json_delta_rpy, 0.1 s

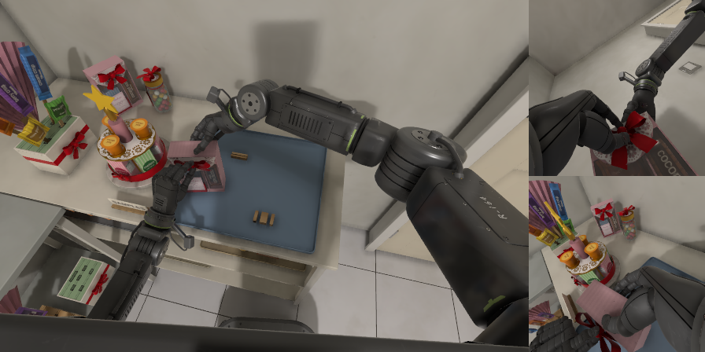R 507 185 168, -54 59 -60, 84 40 -37, 39, tips 14 20 103, 18 71 105, 4 71 105, -10 73 102, -23 67 92. L 460 193 149, 93 -36 -7, -6 3 -100, 1, tips 14 -29 104, 13 -49 105, 6 -37 56, -8 -35 50, -18 -34 45. Base. Head 3 56. Camera 124 5 630, 56 3 -83, 6 -100 0

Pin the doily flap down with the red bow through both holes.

{"right": {"position": {"x": 1.3, "y": -0.6, "z": -0.5}, "grip": 0.40}, "left": {"position": {"x": -3.1, "y": -0.2, "z": 0.0}, "grip": 0.00}}
